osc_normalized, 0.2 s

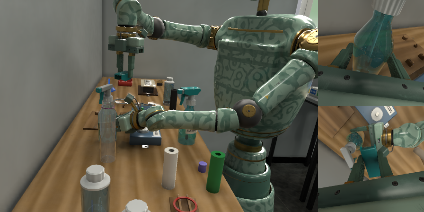R 587 -103 269, 0 0 -100, -59 81 0, 28. L 625 -157 76, 50 -82 -29, -85 -52 1, 71. Base. Camera 915 664 427, -50 -81 -31, -86 50 7

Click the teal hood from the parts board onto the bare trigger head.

[0.017, -0.022, -0.003, 0.000, 0.000, 0.000, 0.68, 0.000, 0.000, 0.000, 0.000, 0.000, 0.000, -0.19, 0.000, 0.000, 0.000]
